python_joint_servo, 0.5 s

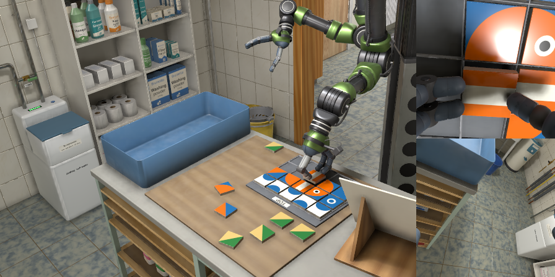R joints 17 -17 128 44 -111 0, 445 -162 196, 73 46 -50, 68 -45 58, 126, tips 0 -75 146, 12 74 147, -12 74 147. L joints 62 -21 116 12 -56 162, 246 492 34, 2 1 -100, 68 74 2, 36, tips 0 27 130, 12 -26 131, -12 -26 131. Torso joints 784. Base. Camera 306 1659 815, 19 -86 -48, -98 -16 -10
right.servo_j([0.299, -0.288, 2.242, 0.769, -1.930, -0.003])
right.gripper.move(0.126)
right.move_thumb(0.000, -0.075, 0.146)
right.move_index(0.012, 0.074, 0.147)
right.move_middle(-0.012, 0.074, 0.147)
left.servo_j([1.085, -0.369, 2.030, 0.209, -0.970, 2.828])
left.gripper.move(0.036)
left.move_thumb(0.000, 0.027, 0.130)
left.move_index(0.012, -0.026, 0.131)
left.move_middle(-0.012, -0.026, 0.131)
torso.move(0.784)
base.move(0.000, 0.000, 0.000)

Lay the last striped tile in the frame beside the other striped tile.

left.servo_j([1.089, -0.371, 1.995, 0.218, -0.935, 2.812])
left.gripper.move(0.021)
left.move_thumb(0.000, 0.019, 0.126)
left.move_index(0.012, -0.020, 0.129)
left.move_middle(-0.012, -0.020, 0.129)
